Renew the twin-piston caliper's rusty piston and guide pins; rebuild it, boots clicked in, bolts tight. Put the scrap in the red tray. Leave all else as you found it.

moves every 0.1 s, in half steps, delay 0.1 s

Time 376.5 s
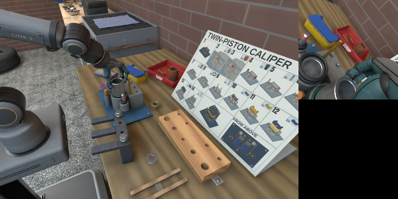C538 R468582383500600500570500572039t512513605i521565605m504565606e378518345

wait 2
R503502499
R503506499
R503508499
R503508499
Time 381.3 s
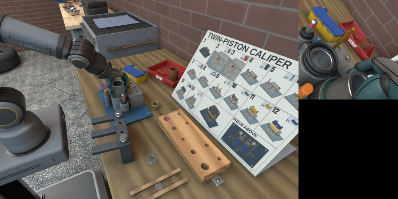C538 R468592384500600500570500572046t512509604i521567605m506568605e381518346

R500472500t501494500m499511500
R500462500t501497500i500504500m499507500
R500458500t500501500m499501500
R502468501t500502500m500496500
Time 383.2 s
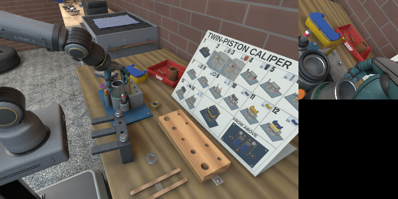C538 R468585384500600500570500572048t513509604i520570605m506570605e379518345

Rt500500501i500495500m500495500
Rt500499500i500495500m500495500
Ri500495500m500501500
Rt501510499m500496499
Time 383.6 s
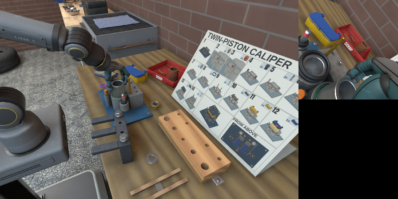C538 R469585384500600500570500572044t513509605i520566605m506566606e379518345

Rt502529494i499489498m499488496
Rt504543485i498481495m499479493
Rt504545482i498478494m499478492
R502504501t505545481i498476493m499476492
R502510501t504540485i498479494m500479493
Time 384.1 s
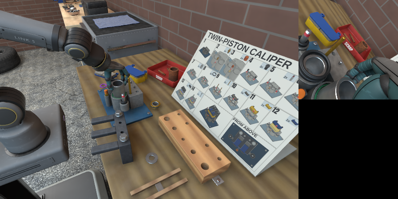C538 R468585383500600500570500572039t513513604i521564605m505565605e379518345

R504514502t503534490i498483496m500482495
R504516502t503538487i497480495m501481494
R504518502t504542483i497478494m500479492
R502518501t505546480i497476493m500477492
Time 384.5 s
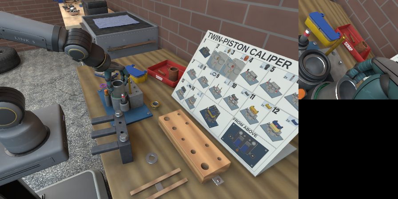C538 R468585384501600500570499572040t513512605i520564605m505565605e379518345

R499520497
R497520496i497477493
R497520496
R500520500
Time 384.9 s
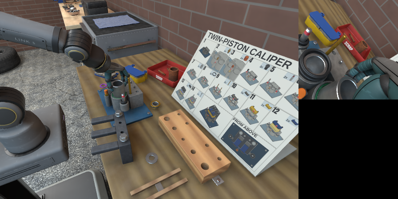C538 R468586383501600501570499571039t513512604i520564605m506565605e379518345

R503522504
R504522505
R502522501
R501520498
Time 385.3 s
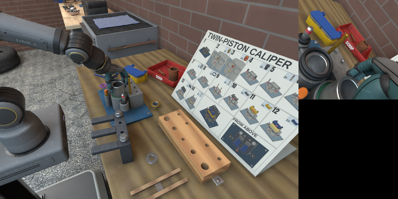C538 R468588384501600500570499572039t513512605i520564605m506565605e380518346

hold
hold
hold
R501518498
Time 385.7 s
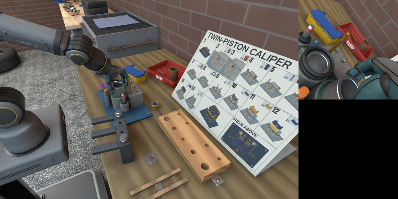C538 R468588384501600500570499572039t513512604i520564605m506565605e380518346

R501524498
R501530498
R501530498
hold
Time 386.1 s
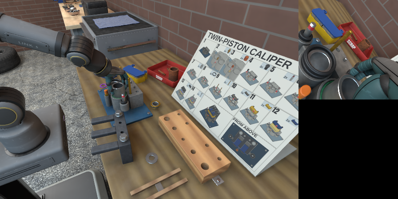C538 R468591383501600500570499572039t513513604i520564605m506565605e381518346

Rt504544481
R503516499
hold
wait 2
Rt501525494i499488498m499488497
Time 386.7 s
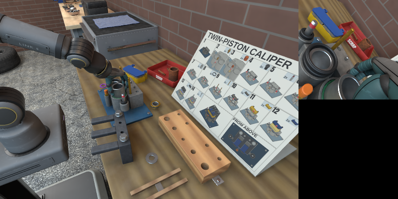C538 R468591384501600501570499572040t513512604i520564605m506564605e381517346

Rt500501500i500500501m500499500
Rt500499500i500501500m500501500
Rt500499500i499502500m501502500
Rt500499500i499502500m500502500
Rt500498500i500503500m500503500
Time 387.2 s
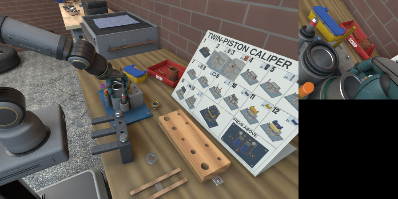C538 R468593384500600500570500572045t513509604i520567605m506567605e381518346

Rt500492499i500509500m500509500
Rt500494500i500512500m500512500
Rt500496500m499512500
Rt500500501i500502500m499510500
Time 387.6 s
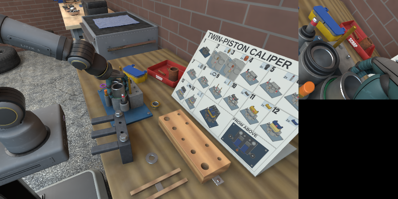C538 R468593383500600500570500572061t513503604i520577606m506576605e381517346

R502496501t500502500i500497500
R502482501i500496500
R502466501m500501500
R501452498m500495500
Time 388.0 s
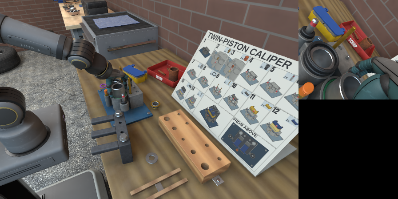C538 R468591384500600500570500572061t513505604i520574605m505582605e381518346

R501448498m500492500
R503448499
R503458499
hold
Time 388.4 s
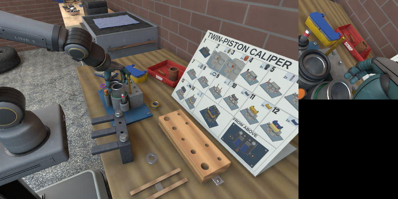C538 R469583384500600500570500572057t513505604i520574605m505575605e378518345

hold
hold
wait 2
Rt500506500i500495500m500494500
Rt500512500i500489500m500489500
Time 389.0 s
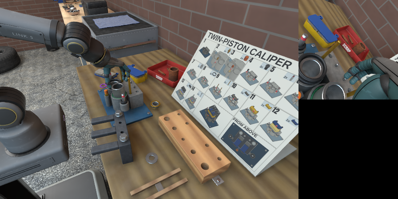C538 R469582383500600500570500572056t513505604i520574605m505574605e378518345

Ri500489500m500488500
Rt500506500i499498500m500498500
Rt501521496i499491499m500491498
Rt499502500i500497500m500498500
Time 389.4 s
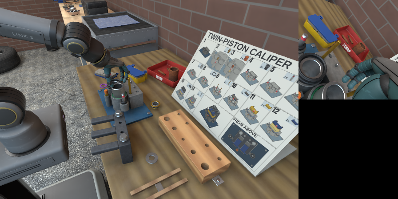C538 R469582383500600500570500572036t513516604i520565606m505565605e378518345

Rt501513497i499490498m500491498
Rt499492501i500501500m500501501
R499504502
R498510504i501504501
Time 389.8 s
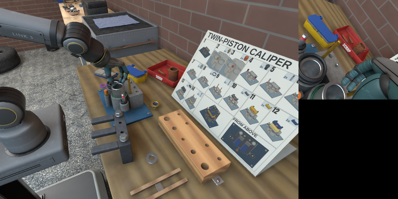C538 R469582383500600500570500572022t513524603i519559605m505559604e378518345

R495516504
R499518502
R502520501
R503522499
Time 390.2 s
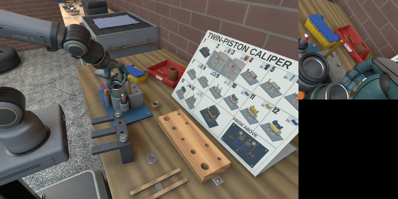C538 R468584384500600500570500572031t512517604i520562605m505561605e378518345

R501526498
R501532498
R501538498t501501501m501501502
R501540498t501505500i500497500m500500501
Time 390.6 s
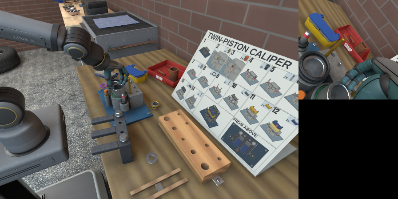C538 R468585384501600500570499572032t512516604i520562605m505560604e379518345

R502540501t502512498i499493499m500497500
R503540499t502517496i499491498m500495499
R502540501t501513498i499494499m500497500
R503540499t501510498i499496499m500500501
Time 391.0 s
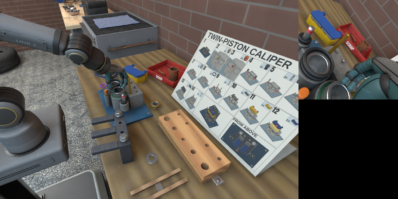C538 R468589384501600501570499572030t512517604i520560605m505557603e380518346

R502536501t501507499i499497500m500503501
R503530499t501505499i500498500
Rt501504500m500504501
Rt501503500i500499500m500504501
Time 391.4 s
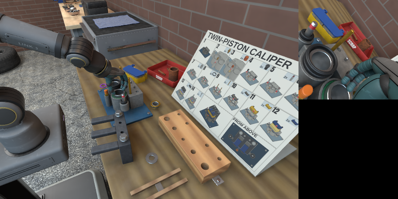C538 R468591384501600501570499571030t513517604i520561605m505557603e381517346

hold
R500524500t500504500i499498500
Rt500508499i499497500m500502501
R500512500t500505500i499499500m500503501
R500492500t500496501i500507501m500511502
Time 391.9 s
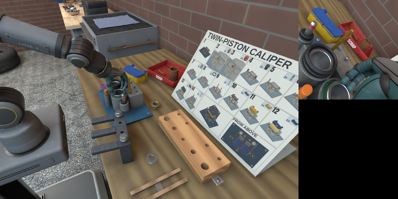C538 R468591384501600500570499571030t512517604i520561605m505558603e381517346

R502472501499502502500t500485501i500516501m500519502
R501454503499504502500t500481500i500519500m500521501
R497448510500514500500t500483499m500516500
R491462518500526500500t500491499m500507500
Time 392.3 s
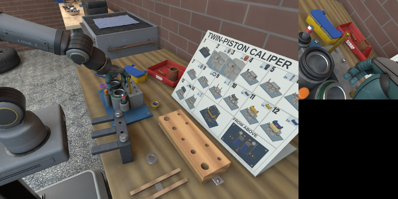C538 R468586384500600500571500570064t512501605i520578605m505579605e379518345

R488480527500540500500t500497500
R484494535500548500500i500501500
R483500541500554500500
R482502543500556500500
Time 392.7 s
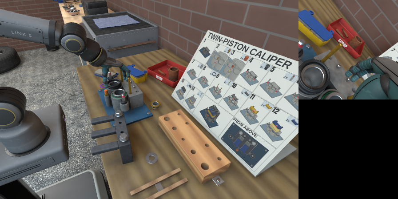C538 R466584389500600500585500553070t512498605i520581605m505581605e374518346

R482502543501556498500
R480502542501556498500
R481504540503554499500
R484502535502548501500
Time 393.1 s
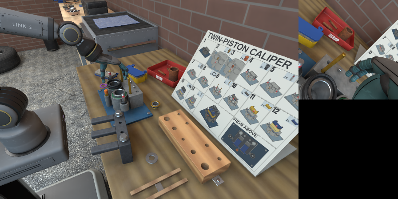C538 R463584395500600500596500527070t512498605i520581605m505581605e370519351

R490502528502538501500
hold
hold
hold
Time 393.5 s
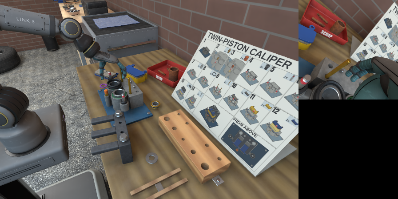C538 R461584399500600500599500511070t512498605i520581605m505581605e370519354

hold
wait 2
R502516501
R502530501
R502542501
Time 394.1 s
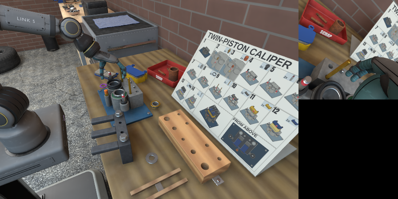C538 R461585399500600500599500510070t512498605i520581605m505581605e370519354

R502542501
R501530498
hold
hold
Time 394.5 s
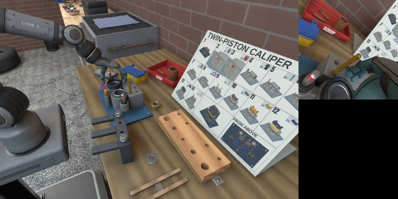C538 R461591399500600500599500510070t512498605i520581605m505581605e372518355

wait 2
Rt500502500i500496500m500497500
Rt500504500i500494500m500495500
hold
Rt500504500i500494500m500495500
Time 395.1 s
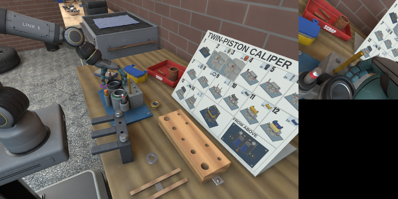C538 R461591399500600500599500510064t512501605i520576605m505578605e372518355

Rt500504500i500494500m500495500
Rt500504500i500494500m500495500
Rt500499500i500499500m500495500
Rm500495500
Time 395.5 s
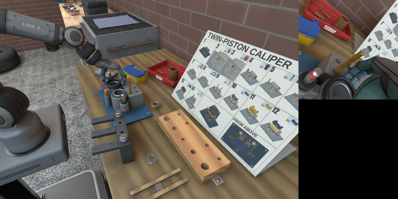C538 R461591399500600500599500510056t512503605i520572605m505573605e372518355

Rt500503500i500498500m500499500
Rt501513500i499494500m500496499
Rt501521499i499490500m500493499
Rt501523498i499489499m500491498
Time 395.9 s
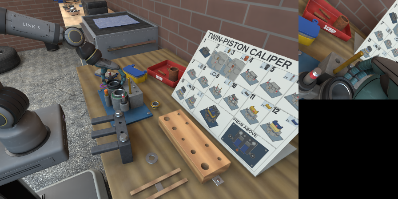C538 R461591399500600500599500510055t512504605i520571605m505571605e372518355

Ri499488499m500490498
R502494501m500489498
R503488499
R503482499
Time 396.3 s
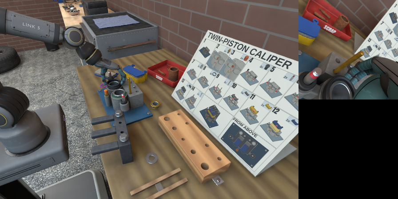C538 R461591399500600500599500510053t512505605i520571605m505571605e372518355

R503478499
R500474500
R500472500
R500476500
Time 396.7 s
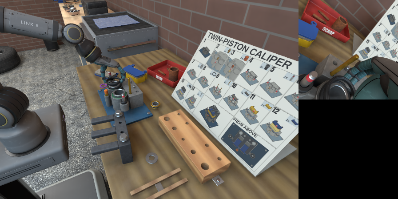C538 R461588399500600500599500510053t512505605i520571605m505571605e371519355

hold
hold
R503498499
hold
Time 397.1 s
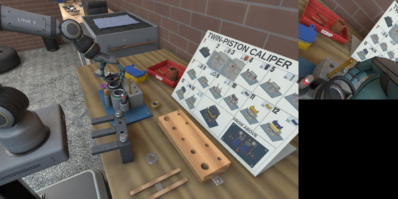C538 R461585399500600500599500510053t512505605i520571605m505571605e370519354

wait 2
R505500491500490500500
R505500482500480500500
R509500471500466500500
R511502463500456500500
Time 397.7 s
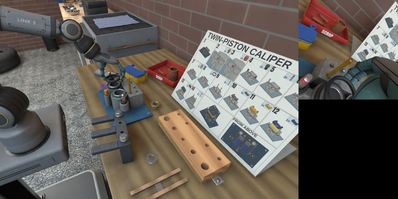C538 R462585397500600500599500516053t512505605i520571605m505571605e370519353

R513502457500450500500
R516504456500448500500
R521506457500446500500
R524508458500446500500
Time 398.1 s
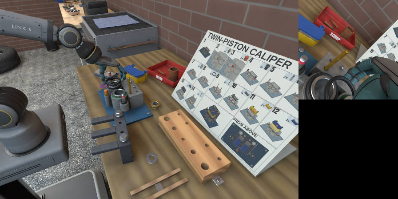C538 R463586391500600500592500540053t512505605i520571605m505571605e372519347

R528508460500446500500
R528512463498448499500
R525514470499456497500
R520518479499468497500
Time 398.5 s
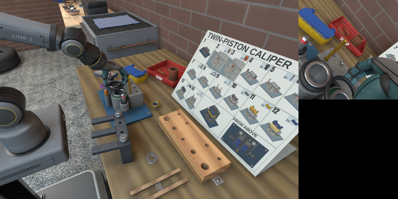C538 R467587386499600500578500563053t512505605i520571605m505571605e378518345

R511516488
hold
R504504497500496500500
hold
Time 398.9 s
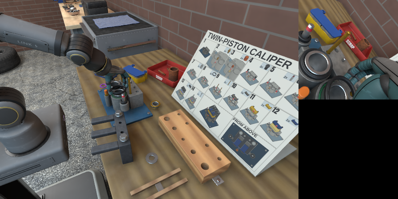C538 R468589384500600500570500571053t512505605i520571605m505571605e380518345

hold
hold
R500506500
R500512500
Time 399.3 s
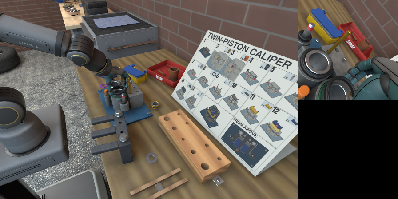C538 R469589384500600500570500572053t512505605i520571605m505571605e380518345

R502516501
R502516501
R502516501
R501514498
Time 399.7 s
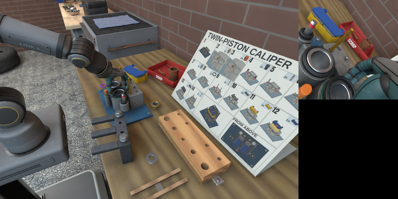C538 R469592384500600500570500572053t512505605i520571605m505571605e381518345

R501510498
hold
hold
hold
R502504501499500502500t501511500i500494500m500495500
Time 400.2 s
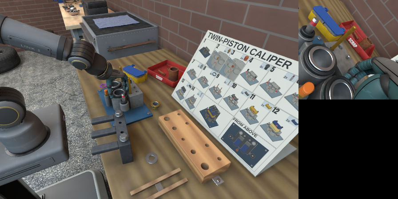C538 R469593384501600500570499572053t512505605i520571605m505571605e381518345

Rt499500500i500500501m500500501
Rt500499500i500501500m500501500
Rt500499500i500502500m500502500
Rt500499500i500503499m500503500
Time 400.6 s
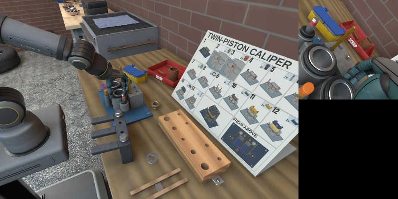C538 R469593384500600500570499572057t512502605i520572606m505571605e382518346

Rt500498500i500503500m500504500
Rt500497500i500504500m500505500
Rm500506500
Rt500501500m500505501
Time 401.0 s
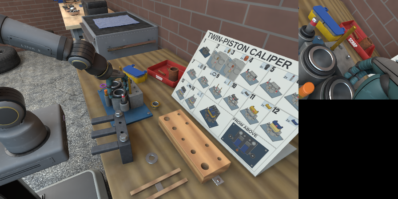C538 R469593384500600500570499572063t512500605i520575605m505575605e382518346

Ri499502500m500504501
R500494500
R500482500
R498474499i500499500
Ri500501500
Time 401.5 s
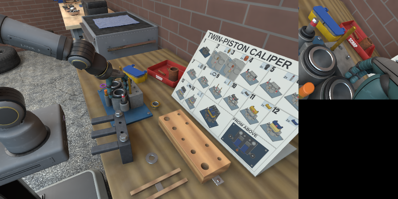C538 R468592384500600500570500572064t512501605i520577605m505578606e381518345

hold
Rm500499500
hold
hold
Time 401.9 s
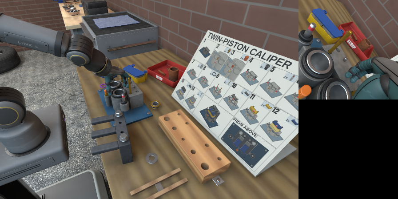C538 R468589384500600500570500572064t512501604i520577605m505578606e380518345

Rt500505500i500495500m500495500
Rt500510500i500490500m500490500
Rt500506500i500498500m500497499
Rt501522498i500490500m500490498
Rt500502500i500497500m500497500
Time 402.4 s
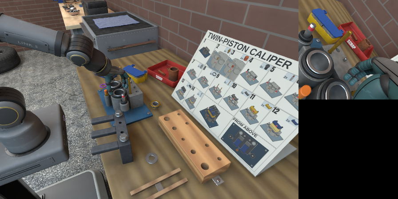C538 R468589384500600500570500572050t513509605i520572606m505571605e380518345

Rt501509499i500494499m500494499
Rt500494501i501500500m500500501
Rt500496500
R503504499i500501500
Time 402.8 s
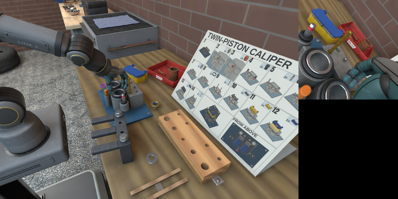C538 R468589384500600500570500572040t513514605i520567605m505567605e380518345

R503510499
R502518501
R502522501
R500524500
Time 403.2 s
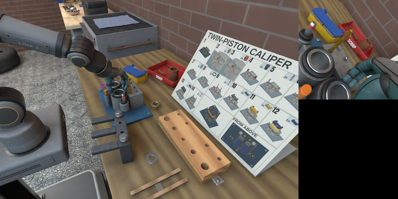C538 R468591384501600500570499572043t513511604i520567605m505567605e381518345

R500528500
R500530500
R500530500
Rm500501502
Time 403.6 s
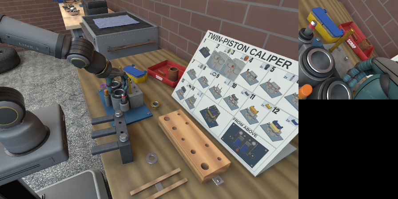C538 R469591384501600500570499571044t512510604i520567605m505566603e381517345

Rt500502501
Rm500502503
Rt500503501
R499528497m500503504
R499516497
R499492497t500504501i501501501
R499470497m500503504
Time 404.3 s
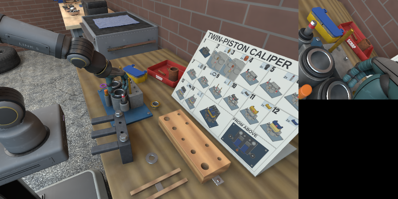C538 R469591384501600500570499572043t513511605i520567605m506566605e381518345

R498448499t500503500m500503503
R500442500t500500499i500499499
R500456500t500498499i499499499m500499498
Rm500498498
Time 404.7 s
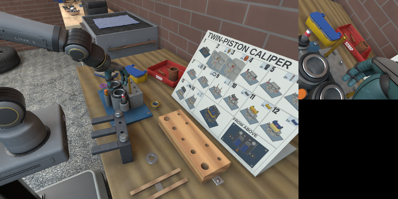C538 R468584384500600500570500572042t513513605i520567605m506569607e379518344

hold
hold
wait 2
R495488513500498500500t500494500i500506500m500505499
R487474529500496500500t500489500i500511500m500511499
